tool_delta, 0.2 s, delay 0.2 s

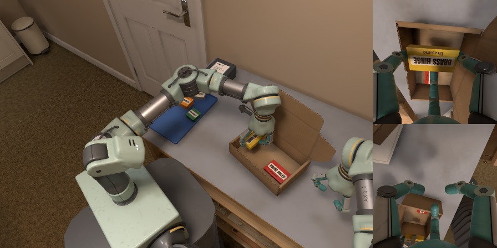R 346 842 322, 0 100 0, -89 0 -46, 44, tips 0 -30 132, 26 15 133, -26 15 133. L 161 870 559, -1 100 0, 31 0 95, 67, tips 0 54 148, 53 -32 147, -7 -6 144. Base. Camera 978, -11 79 60, 99 14 0

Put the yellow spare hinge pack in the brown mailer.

R499500500500500500501t500500501i500500500m500500500 L486498579500499500485t500489500i491507501m504505497 B500500500
